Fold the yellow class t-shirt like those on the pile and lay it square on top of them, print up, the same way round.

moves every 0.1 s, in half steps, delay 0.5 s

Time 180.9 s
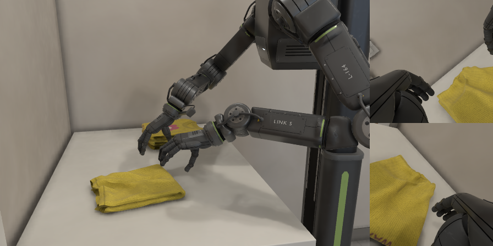C516 R478595504500600500405499470080t513489603i517589604m503590605r489590602l477587586e523547582 L492587458459591508591541505055t512494605i517427605m503427605r489426603l476425591e598553420

hold
hold
hold
hold
hold
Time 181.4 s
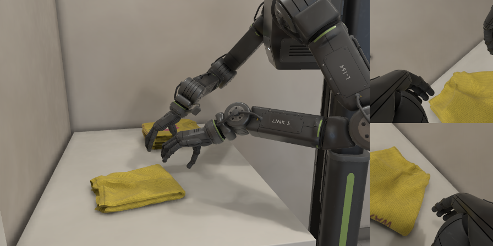C516 R481596510500600500403500475080t513489603i517589604m503590605r489590602l477587586e534547585 L493588462460591510591540501055t512494605i517427605m503427605r489426603l476425591e597553419

R501504494498494502500t500503501i500497501m500496500r500496500l500498501 L501508504501496496500r500502500l500502500
R503506488493488505500t500506502i500492502m500498500r500493500l500496502 L502518509502492492500t501494500i500503500m500502500r500504500l500504500
R502510482490482506500t500502500i500494501r500498500l500498501 L501526513501488488500t500498500i500502500r500501500
R503512480490478508500t500505501i500493501m500495500r500496500l500497502 L501528515501486486500t500497500m500501500r500504500l500504500
R501514480490478508500t500505500i500496500r500495500l500498501 L500530516502486484500t501490500i500506500m500504500
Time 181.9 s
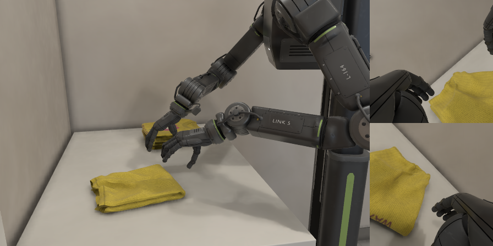C516 R481596510500600500403500475080t513489603i517589604m503590605r489590602l477587586e534547585 L493587462460591510591540501055t512494605i517427605m503427605r489426603l476425591e597553419

R501516480490478508500t500506500i500495500m500493500r500493500l500496502 L500530516502486484500t500496500i500505500m500505500r500505500l500504500
R501514480490478506500i500496500m500495500 L501530515502486484500t500497500i500505500m500505500
R501514480488478506500t500504500i500496500m500493500r500495500l500496502 L503530515502486484500t500498500m500501500r500504500l500503500
R501514480488478508500t500505500i500496500r500495500l500496501 L501530515502486484500t500489498i500505499m500502499
R501514480488478508500t500508500i500496500m500493500r500493500l500496501 L500530516501486486500t500497500i500504500m500505500r500504500l500503500
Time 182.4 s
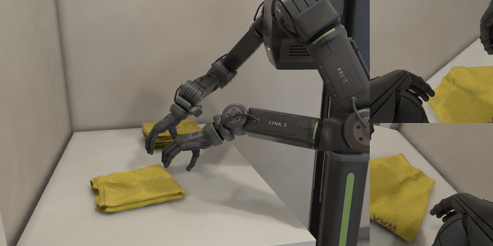C516 R481597506496600494406495465073t513496605i517580606m503584605r489583602l477581589e535548586 L493592464466594509594534508047t513490605i517430605m503429605r490431603l477430591e596557424

R501514480490478508500t500505500i500496500l500494500 L500530516501486486500
R500514482490480506500t500505500i500496500m500495500r500495500l500495500 L501530515501486486500t500501500i501500500m500499500
R501518486493486505500t500505500i500496500m500495500r500495500l500495500 L502532511t500502500i500501500m500502500
R502524492i500496500m500495500r500495500l500495500 L501530506501494494500t500501500
R503530497498496502500t500504500i501495500m500495500r500495500 L503532503e490502498
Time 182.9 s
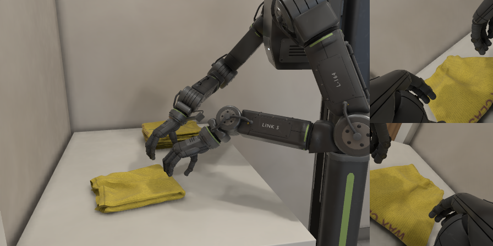C516 R480600502493599487413488452058t513504604i517574605m503575605r489574602l477575592e535548586 L493598467475597507596524517031t513480604i517438605m503435605r490436603l476434591e594561432

R502532498t500504500i501495500m500495500r500495500l500496500 L502532500e491500488
R502532498t500504500i500495500m500495500r500495500 L502532500e491500488
R500530500t500504500i500496500m500496500r500497500 L502530500
R502522500t500502500i500499500m500499500r500498500l500499500 L502522500
Rt500510498i500494499m500497499r500495500l500495500
